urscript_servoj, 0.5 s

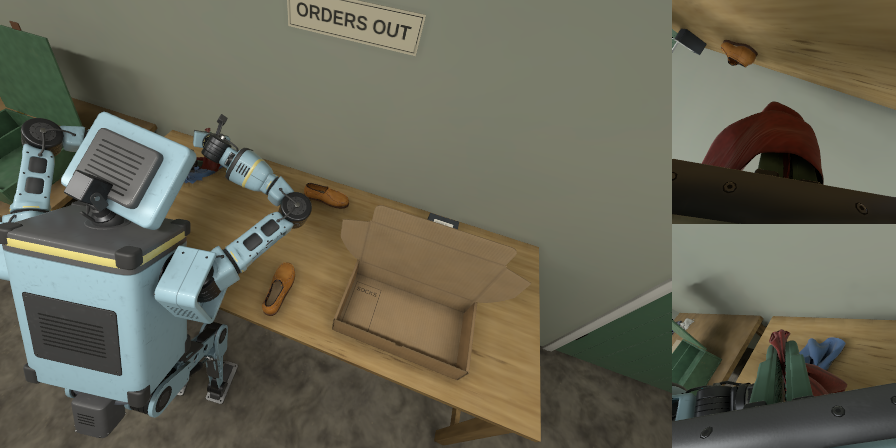R joints 127 39 -70 113 59 -56 69, 603 -51 306, 73 56 -39, 43 -82 -38, 6. L joints 151 22 -135 99 101 12 -147, 616 -27 146, 43 -82 -37, 77 55 -32, 4. Torso joints 320. Base. Camera -269 -641 1071, 60 6 -79, 19 -98 6
servoj([2.2082, 0.6834, -1.2227, 1.9642, 1.0233, -0.9855, 1.1973]) # right
rq_move(241) # right
servoj([2.6390, 0.3762, -2.3502, 1.7284, 1.7658, 0.2139, -2.5605]) # left
rq_move(246) # left
set_torso([0.320])
set_base([0.000, 0.000, 0.0000])

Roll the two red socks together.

servoj([2.2839, 0.6069, -1.2470, 1.8538, 1.1799, -1.1025, 1.1171]) # right
rq_move(250) # right
servoj([2.5790, 0.4217, -2.2745, 1.7372, 1.5831, 0.2009, -2.5933]) # left
rq_move(254) # left
